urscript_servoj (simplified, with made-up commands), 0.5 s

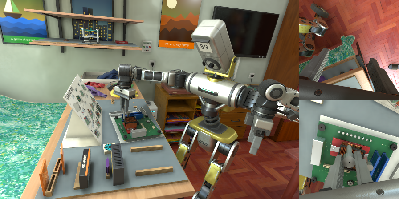R joints 87 55 -71 100 -89 107 -143, 445 -277 167, 0 0 -100, 14 -99 0, 20. L joints 113 80 -86 131 -69 107 -13, 290 300 209, 0 0 -100, 92 38 0, 71. Torso joints 403. Base. Camera 937 411 558, -65 -66 -36, -73 68 8
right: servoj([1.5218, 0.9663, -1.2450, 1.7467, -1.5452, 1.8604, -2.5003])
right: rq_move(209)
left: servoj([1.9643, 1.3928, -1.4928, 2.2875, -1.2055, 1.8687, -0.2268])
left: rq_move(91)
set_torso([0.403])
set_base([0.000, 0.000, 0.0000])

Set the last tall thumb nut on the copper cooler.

right: servoj([1.5158, 0.9244, -1.3522, 1.8845, -1.5475, 1.7450, -2.7011])
right: rq_move(255)
left: servoj([1.9819, 1.3951, -1.5158, 2.2853, -1.2065, 1.8639, -0.2327])
set_base([0.000, 0.000, -0.0003])
